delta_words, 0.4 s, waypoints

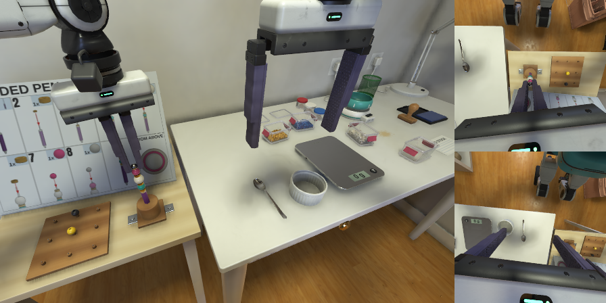R 103 174 280, 0 100 0, -95 0 -32, 128. L -188 273 314, 1 100 0, -86 1 -51, 12. Base. Camera 1196, 0 61 79, 100 0 0

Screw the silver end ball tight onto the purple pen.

R right 0 L down 1 cw 49 close 4 B500500500
